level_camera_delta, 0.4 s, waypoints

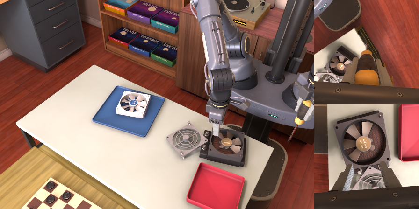R 228 830 695, 11 99 -5, -40 0 -92, 53. L 457 666 616, 0 100 0, 33 0 -94, 31. Base. Camera 963, 0 72 70, 100 0 0

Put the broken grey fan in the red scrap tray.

R531501492505502512500 L500500500500500500486 B500500500
